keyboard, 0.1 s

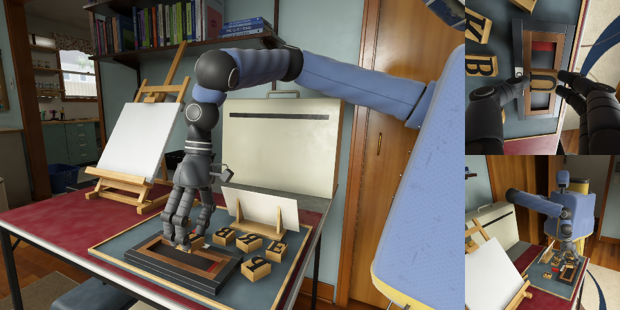R -90 281 510, -9 99 -14, -46 -17 -87, 46, tips 0 -33 176, 15 35 178, -15 35 178. Base. Camera 361, 0 20 98, 100 0 0

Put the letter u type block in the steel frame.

> x15
